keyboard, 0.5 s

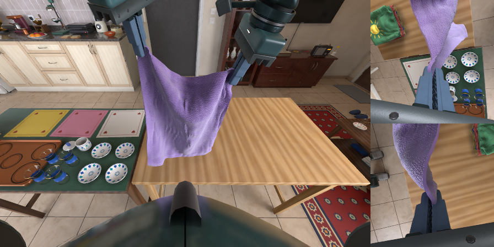R 125 167 331, -19 97 18, -4 -19 98, 3. L -100 98 332, 0 97 26, -46 23 -85, 3. Base. Head 0 45. Camera 1429, 0 71 71, 100 0 0

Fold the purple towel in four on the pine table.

R> a1 r31 w10 i2 e3 l9 x3 L> a19 f10 w7 q16 l4 x3
